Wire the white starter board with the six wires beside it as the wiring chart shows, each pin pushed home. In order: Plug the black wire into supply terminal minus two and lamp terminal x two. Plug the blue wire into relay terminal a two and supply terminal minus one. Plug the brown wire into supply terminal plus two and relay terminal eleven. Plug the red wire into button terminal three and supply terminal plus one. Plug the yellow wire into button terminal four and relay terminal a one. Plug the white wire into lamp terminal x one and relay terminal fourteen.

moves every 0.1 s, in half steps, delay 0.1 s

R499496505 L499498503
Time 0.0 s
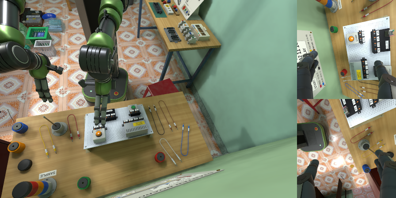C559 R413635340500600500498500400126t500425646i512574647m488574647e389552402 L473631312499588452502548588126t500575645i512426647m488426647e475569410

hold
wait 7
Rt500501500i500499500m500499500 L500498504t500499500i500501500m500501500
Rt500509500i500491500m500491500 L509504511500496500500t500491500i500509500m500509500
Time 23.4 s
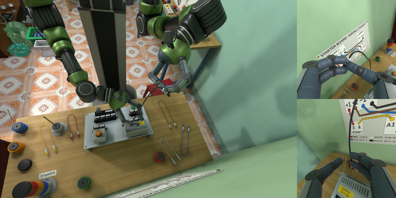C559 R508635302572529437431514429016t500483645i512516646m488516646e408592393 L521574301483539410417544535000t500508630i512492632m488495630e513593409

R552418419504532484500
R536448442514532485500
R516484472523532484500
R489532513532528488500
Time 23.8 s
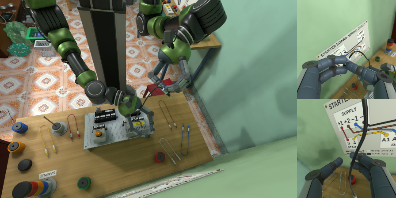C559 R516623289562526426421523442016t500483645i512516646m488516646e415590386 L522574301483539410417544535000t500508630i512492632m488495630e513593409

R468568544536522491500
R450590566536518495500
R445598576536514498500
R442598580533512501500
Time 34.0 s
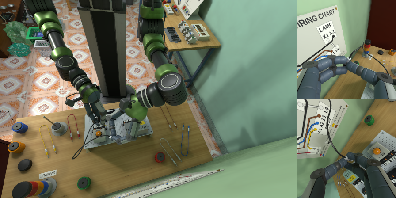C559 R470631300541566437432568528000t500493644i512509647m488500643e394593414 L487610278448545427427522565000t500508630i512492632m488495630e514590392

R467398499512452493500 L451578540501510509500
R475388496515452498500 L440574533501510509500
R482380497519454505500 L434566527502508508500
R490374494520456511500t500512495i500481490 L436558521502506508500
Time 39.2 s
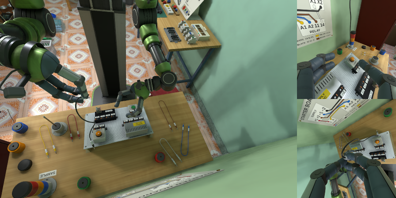C559 R466583299560580490420560499000t500493644i512508646m488500643e405590380 L491637316440533428423500564071t500545647i512457647m488457648e507593422

Lt500521497i500479498m500479498
Li500490498m500490498
hold
Lt500499499i500501499m500501499
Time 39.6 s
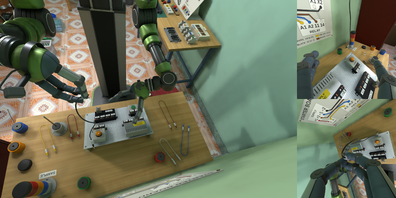C559 R466583299560580490420560499000t500493644i512508646m488500643e405590380 L491637316440533428423500564126t500574646i512427647m488427647e507593422

L494502497498494501500t500489500i500512500m500511500
L484508493498488504500t500488500m500511500
L468516484498478508500t500488500i500511500m500511500
L452524477495468512500t500489499i500510499m500510499
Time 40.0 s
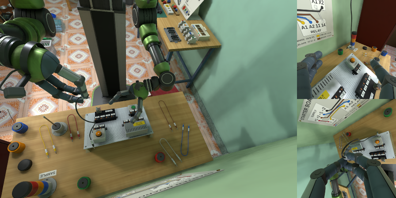C559 R466583299560580490420560499000t500493644i512508646m488500643e405590380 L490638315442532425421499561110t500564646i512437647m488437647e507593423

L442528471495460515500t500489500i500511500m500510500
L435532468494454517500t500489500i500511500m500510500
L435532468494452517500t500488500i500512500m500511500
L435534468495452519500t500488500i500512500m500511500
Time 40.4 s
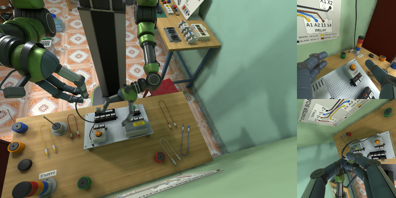C559 R466583299560580490420560499000t500493644i512508646m488500643e405590380 L480643309457526413410494542085t500551646i512450647m488448647e508593427

L437534467494454517500t500488500i500512500m500511500
L436536466496454516500t500488500i500512500m500512500
L440534468496456516500t500488500i500512500m500512500
L444532472497460515500t500488500i500512500m500512500
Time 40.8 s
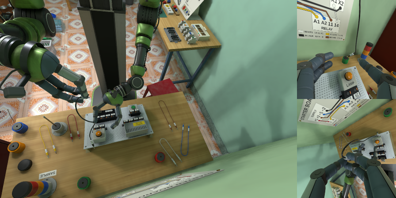C559 R466583299560580490420560499000t500493644i512508646m488500643e405590380 L470647303480519404403485518057t500537646i512464647m488462647e511593426

L456528480499470510500t500488500i500512500m500512500
L469520486500478507500t500488500i500512500m500513500
L482512492t500489500i500512500m500513500
Lt500494500i500506500m500506500
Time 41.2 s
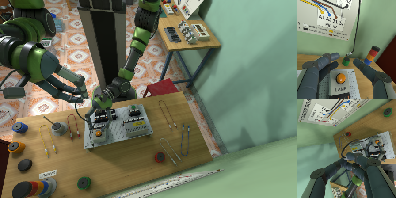C559 R466583299560580490420560499000t500493644i512508646m488500643e405590380 L464652299495517402402479501029t500523646i512477647m488476647e511593418

Lt500496500i500505500m500506500
Lt500496499i500503499m500503499
Lt500499500i500502500
Lm500502500
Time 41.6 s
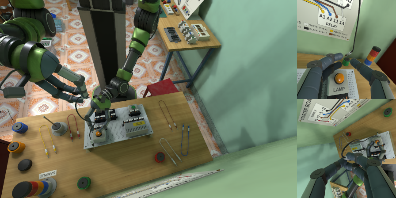C559 R466583299560580490420560499000t500493644i512508646m488500643e405590380 L463652299496517402402478500016t500516645i512484647m488483647e510593416

L502496503m500501500
L507494508502504499500
Rt500511496i500478488 L518488515501512497500
L532480523502522492500
